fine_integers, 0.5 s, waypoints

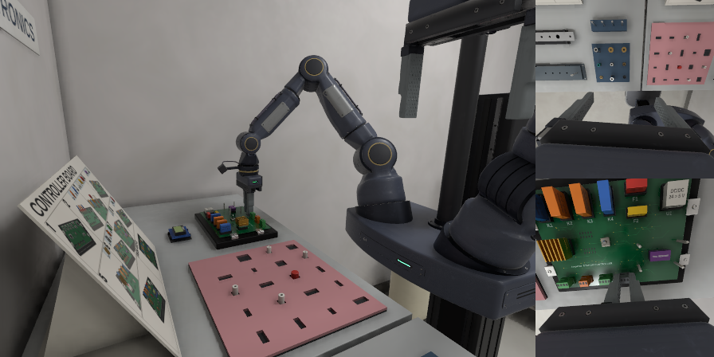R 423 -367 41, 0 0 -100, 10 -99 0, 14. L 392 290 358, 0 0 -100, 0 -100 0, 110. Base. Camera 686 510 347, -35 -91 -21, -94 35 1
42290,-36723,4093,31345,1589,-17,1408,39154,28972,35750,31414,1,-28,11000,0,0,0

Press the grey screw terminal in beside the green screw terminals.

42331,-36684,4006,31361,1595,-16,2908,39188,28924,35782,31412,0,-17,11000,3,-5,1
